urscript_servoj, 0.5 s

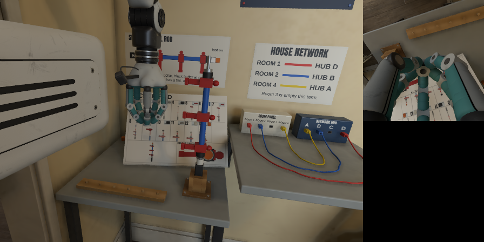R joints -2 28 123 0 30 -25, 495 17 252, 0 0 -100, 89 45 0, 15, tips 0 -16 146, 15 -5 146, 9 12 147, -9 12 146, -16 -5 146. Torso joints 813. Base. Camera 15 -215 422, 92 25 -31, 28 -96 5
servoj([-0.0357, 0.4813, 2.1382, 0.0084, 0.5190, -0.4385])
rq_move(231)
set_thumb([0.000, -0.016, 0.146])
set_index([0.015, -0.005, 0.146])
set_middle([0.009, 0.012, 0.147])
set_ring([-0.009, 0.012, 0.146])
set_little([-0.016, -0.005, 0.146])
set_torso([0.813])
set_base([0.000, 0.000, 0.0000])

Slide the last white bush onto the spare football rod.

servoj([0.0592, 0.2916, 2.0349, 0.0022, 0.8170, -0.5275])
rq_move(255)
set_thumb([0.000, -0.005, 0.140])
set_index([0.000, -0.001, 0.137])
set_middle([-0.001, -0.001, 0.138])
set_ring([0.000, -0.001, 0.137])
set_little([-0.001, 0.000, 0.137])
